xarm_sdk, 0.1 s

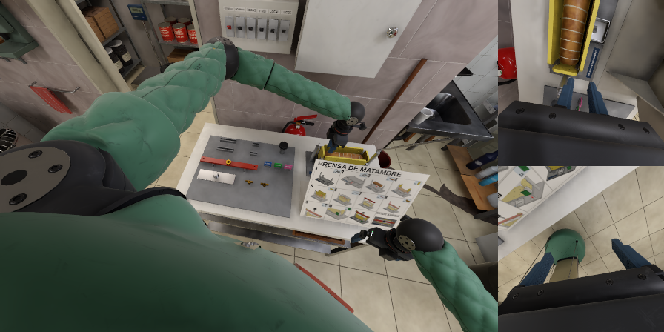R 411 -304 162, 0 0 -100, 0 -100 0, 110. L 763 -55 186, 1 -1 -100, -94 -34 0, 26. Base. Head 29 57. Camera 124 29 855, 47 26 -84, 48 -88 -1
right.set_servo_cartesian([411.3, -304.3, 162.3, -180.0, 0.1, 0.0])
right.set_gripper_position(850)
left.set_servo_cartesian([763.4, -55.3, 186.2, -179.8, -0.4, -70.1])
left.set_gripper_position(202)
base.move(0.0, 0.0, 0.0)
head.move(28.6, 57.3)

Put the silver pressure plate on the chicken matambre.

right.set_servo_cartesian([411.2, -304.6, 161.8, -180.1, 0.1, 0.0])
left.set_servo_cartesian([736.7, -2.7, 183.8, -180.1, -0.2, -70.1])
base.move(0.0, -0.1, 0.0)
